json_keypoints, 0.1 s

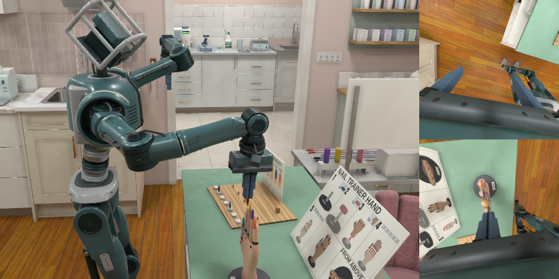R 445 -514 281, -4 0 -100, -100 -8 4, 2. L 294 494 376, 0 0 -100, 0 -100 0, 110. Base. Camera 174 -1506 801, 15 93 -33, 99 -16 1
{"right": {"points": [450.0, -514.2, 401.0, 456.4, -512.8, 280.7, 434.4, -514.6, 281.5]}, "left": {"points": [294.1, 494.2, 496.4, 294.0, 429.3, 376.4, 294.2, 559.3, 376.5]}, "base": [0.0, 0.0, 0.000]}

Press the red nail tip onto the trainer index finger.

{"right": {"points": [450.0, -514.2, 397.3, 455.4, -512.9, 277.0, 435.4, -514.6, 277.8]}, "base": [0.0, 0.2, 0.001]}
